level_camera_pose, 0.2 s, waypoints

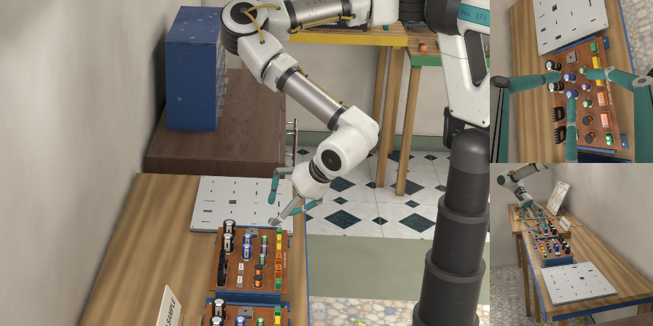R 94 882 1499, -38 77 52, 51 64 -57, 43, tips 0 -24 199, 26 16 199, -25 15 199. Base. Camera 1033, 1 45 89, 100 -2 0
R524721625462577552551564443043t500500500i500500500m500500500 B500500500

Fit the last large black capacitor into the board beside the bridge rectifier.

R524725624462577551552563442043
